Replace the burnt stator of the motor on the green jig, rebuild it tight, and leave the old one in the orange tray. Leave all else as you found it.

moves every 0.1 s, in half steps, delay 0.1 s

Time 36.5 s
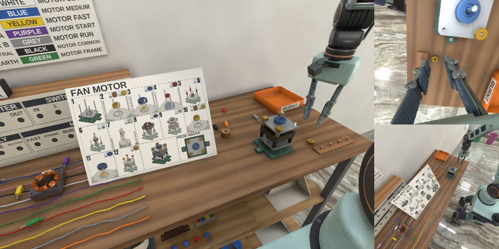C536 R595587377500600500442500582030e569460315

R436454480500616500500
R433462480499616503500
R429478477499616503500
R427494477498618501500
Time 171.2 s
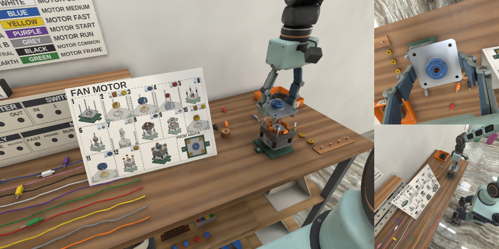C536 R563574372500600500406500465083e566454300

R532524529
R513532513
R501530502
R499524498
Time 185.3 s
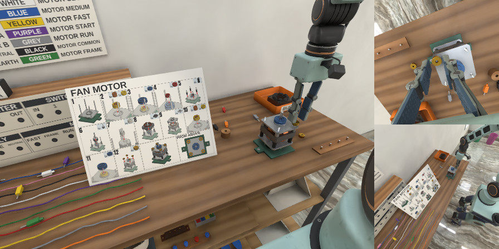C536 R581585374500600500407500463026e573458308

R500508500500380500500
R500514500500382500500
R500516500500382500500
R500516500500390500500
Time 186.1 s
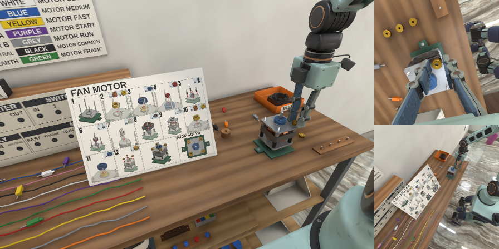C536 R581589374500600500525500403026e583461308

hold
hold
hold
hold
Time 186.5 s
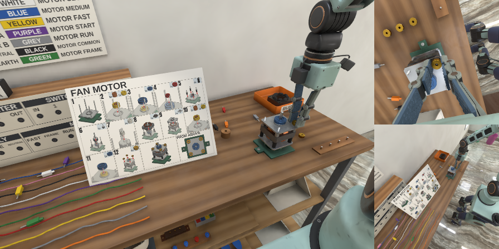C536 R581589374500600500525500403019e583461308

hold
R500500500500508500500
R500500500500550500500
R500500500500594500500
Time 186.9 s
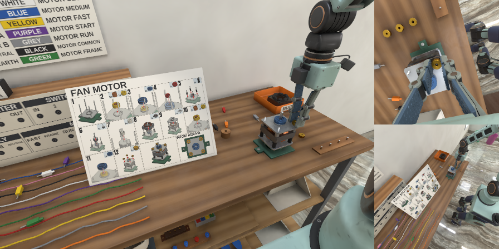C536 R581589374500600500523500403018e583461308

R500500500500616500500
R500500500500620500500
R500500500500618500500e479496505
R500498500500620500500
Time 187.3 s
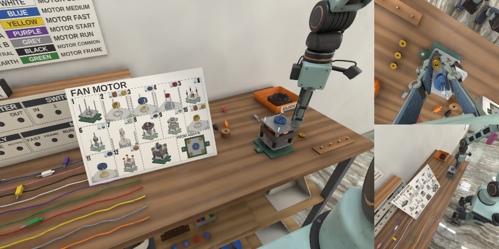C536 R581589374500600500447500415018e577459309

R500498500500618500500
R500498500500620500500
R500498500500620500500
R500498500500618500500
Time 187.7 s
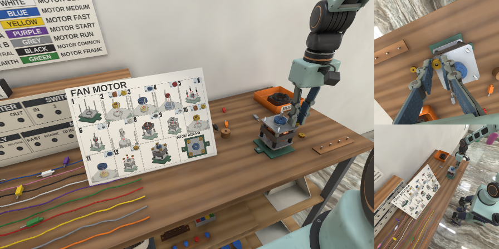C536 R581589374500600500401500490018e572459310

R500498500500618500500
R500498500500620500500
R500498500500620500500
R500498500500618500500
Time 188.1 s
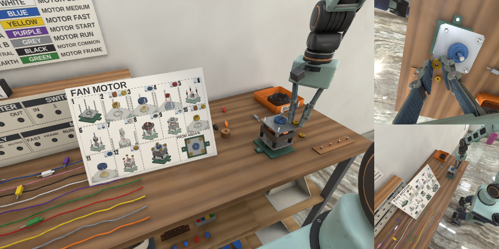C536 R581589374500600500430500572018e566458312

R500498500500618500500e485500503
R500498500500620500500
R502498499500618500500
R500498500500620500500
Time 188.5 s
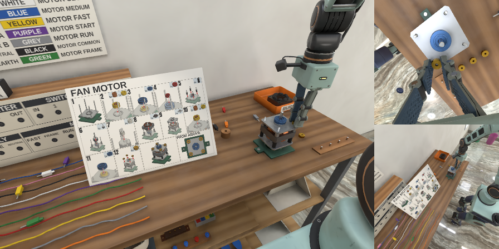C536 R581589374500600500512500599018e562459313

R500498500500620500500
R500498500500610500500
R500498500500572500500
R500498500500528500514
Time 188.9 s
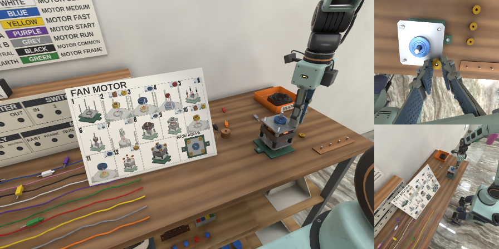C536 R581589374500600500584500555018e557459314

R500498500500504500507
hold
hold
hold
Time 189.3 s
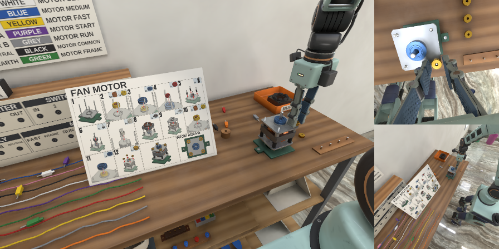C536 R581589374500600500590500544025e557459314

hold
R500494500499450498500
R500488500499400498500
R502486499500384500500
R502486499500382500500
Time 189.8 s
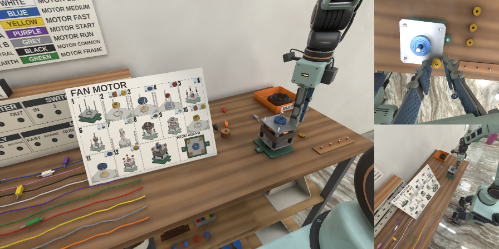C536 R581588374501600500568500573025e558458313

R500488500500380500500
R498492501500380500500e527496489
R500498500500382500500
R503500501498382501500
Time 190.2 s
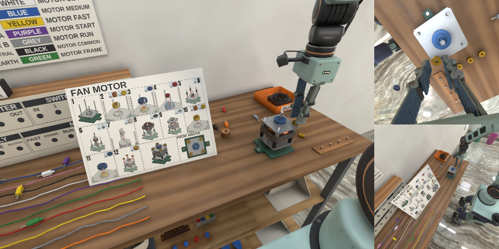C536 R581585374501600501474500596025e564457309

R500500500498382501500
R500500500500380500500
R499500498500380500500
R500500500500382500500
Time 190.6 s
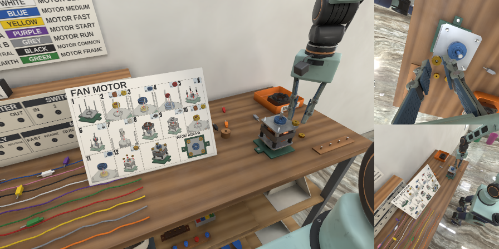C536 R581585374500600500413500549025e567457309

R500502500500380500500
R500500500500382500500
R500500500500384500500
R500502500500380500500
